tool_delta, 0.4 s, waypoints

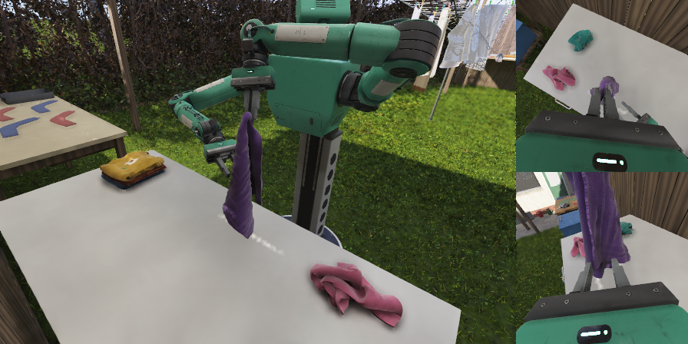R -67 421 744, 49 35 -80, -85 1 -52, 36. L -13 217 687, -5 84 -53, -93 14 32, 7. Base. Camera 1461, 1 49 87, 100 -3 0

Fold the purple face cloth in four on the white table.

R502501525500500500500 L500500500500500500501 B500500500
